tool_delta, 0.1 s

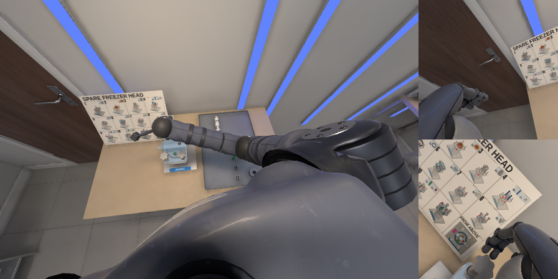R -215 597 349, -1 100 1, -39 -1 92, 43, tips 14 17 124, 24 76 125, 6 75 125, -10 41 61, -21 39 56. L -568 256 39, 0 100 0, 48 0 -88, 96, tips 15 12 123, 21 -106 124, 4 -106 125, -13 -107 122, -28 -104 102. Base. Head -29 62. Camera 791, 0 89 46, 100 0 0

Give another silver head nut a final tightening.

R501500496500499502499t500500500i500500500m500500500r500499504l500500502 L500500500 B500500500
